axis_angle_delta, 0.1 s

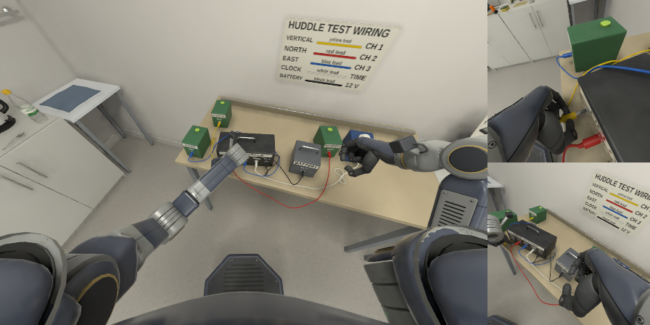R 373 -299 304, 0 34 -94, 100 0 0, 9, tips 18 30 106, 18 64 108, 6 43 74, -10 40 66, -21 39 60. L 559 83 35, 35 -22 -91, -7 -98 21, 2, tips 18 -34 106, 18 -57 108, 7 -45 62, -10 -43 55, -22 -42 50. Base. Camera 106 -3 699, 58 -1 -81, -2 -100 0

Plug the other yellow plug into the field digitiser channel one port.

right position: 0.0 0.0 0.0; gripper: 0.9; thumb: 0.0 0.0 0.0; index: 0.0 0.0 -0.1; middle: 0.0 0.0 0.0; ring: 0.0 0.0 0.0; little: 0.0 0.0 0.0
left position: 0.5 0.0 0.0; gripper: 0.0; thumb: 0.1 -0.7 -0.4; index: 0.1 0.7 -0.4; middle: 0.0 0.0 0.0; ring: 0.0 0.1 0.0; little: 0.0 0.0 0.0
base: 0.0 0.0 0.0
